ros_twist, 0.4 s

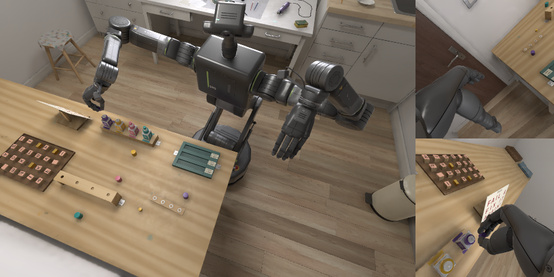R 483 -433 155, 0 0 -100, 50 -87 0, 4, tips 14 37 124, 23 55 125, 5 57 125, -10 43 56, -22 42 51. L 349 351 336, 0 0 -100, -100 0 0, 96, tips 15 12 123, 21 -106 124, 4 -106 125, -13 -107 122, -28 -104 102. Base. Camera 797 314 901, -48 -26 -84, -50 86 2

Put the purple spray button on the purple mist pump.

right_twist: {linear: {x: 0.000, y: 0.003, z: -0.035}, angular: {x: 0.00, y: 0.00, z: 0.00}}
right_gripper: {position: 0.000}
right_thumb: {thumb_x: 0.003, thumb_y: 0.001, thumb_z: -0.001}
right_index: {index_x: 0.000, index_y: 0.000, index_z: 0.000}
right_middle: {middle_x: 0.000, middle_y: 0.000, middle_z: 0.000}
right_ring: {ring_x: 0.000, ring_y: 0.000, ring_z: 0.000}
right_little: {little_x: 0.000, little_y: 0.000, little_z: 0.000}
left_twist: {linear: {x: 0.000, y: 0.000, z: 0.000}, angular: {x: 0.00, y: 0.00, z: 0.00}}
left_gripper: {position: 0.096}
left_thumb: {thumb_x: 0.000, thumb_y: 0.000, thumb_z: 0.000}
left_index: {index_x: 0.000, index_y: 0.000, index_z: 0.000}
left_middle: {middle_x: 0.000, middle_y: 0.000, middle_z: 0.000}
left_ring: {ring_x: 0.000, ring_y: 0.000, ring_z: 0.000}
left_little: {little_x: 0.000, little_y: 0.000, little_z: 0.000}
cmd_vel: {linear: {x: 0.000, y: 0.000}, angular: {z: 0.000}}
